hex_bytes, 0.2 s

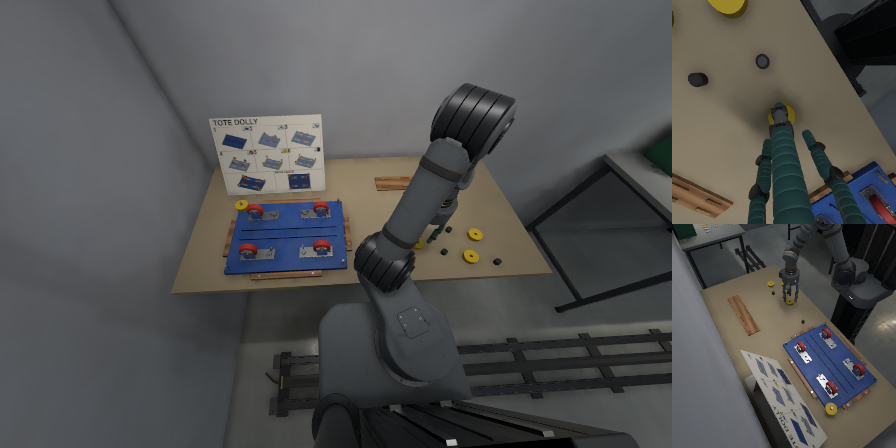R 293 679 412, 0 100 -1, 6 -1 -100, 62. Base. Camera 735, 0 83 56, 100 0 0

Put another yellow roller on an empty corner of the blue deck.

8428158DB80080080084C800800800
